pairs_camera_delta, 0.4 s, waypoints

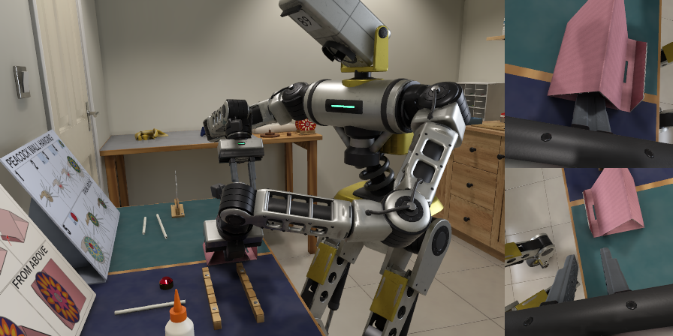R -18 47 1021, 12 95 -29, -97 6 -21, 30. L -50 187 885, -12 59 80, 98 -8 20, 0. Base. Camera 399, -4 -97 -23

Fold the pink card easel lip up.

R: position x=-52 y=-38 z=+74 rotation rx=-3.1 ry=+0.1 rz=-1.8 | L: position x=+2 y=+11 z=+2 rotation rx=-0.7 ry=+0.1 rz=-0.9 | base forward=+0 left=+0 turn_left=+0.0
